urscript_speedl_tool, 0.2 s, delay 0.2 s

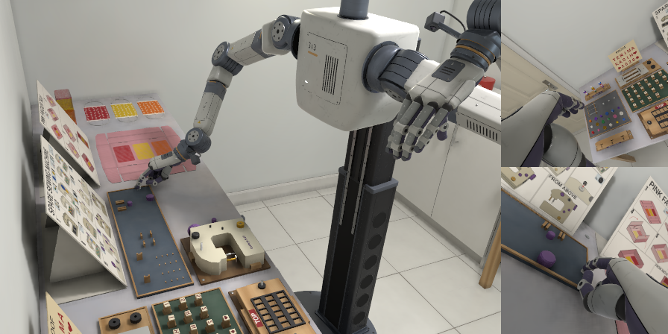R -295 858 1407, -27 96 -7, -93 -28 -24, 0, tips 33 78 94, 29 110 121, 5 40 64, -10 38 59, -22 37 54. L 291 324 707, 0 100 0, 85 0 53, 96, tips 15 12 123, 21 -106 124, 4 -106 125, -13 -107 122, -28 -104 102. Base. Camera 859, 2 48 88, 100 -4 0

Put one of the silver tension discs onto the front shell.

speedl(in_tool([0.029, 0.026, 0.006, 0.00, 0.00, 0.00]), a=5) # right
rq_move(255) # right
set_thumb([0.000, 0.000, 0.000]) # right
set_index([0.000, 0.000, 0.000]) # right
set_middle([0.000, 0.000, 0.000]) # right
set_ring([0.000, 0.000, 0.000]) # right
set_little([0.000, 0.000, 0.000]) # right
speedl(in_tool([0.000, 0.000, 0.000, 0.00, 0.00, 0.00]), a=5) # left
rq_move(0) # left
set_thumb([0.000, 0.000, 0.000]) # left
set_index([0.000, 0.000, 0.000]) # left
set_middle([0.000, 0.000, 0.000]) # left
set_ring([0.000, 0.000, 0.000]) # left
set_little([0.000, 0.000, 0.000]) # left
set_base([0.000, 0.000, 0.00])
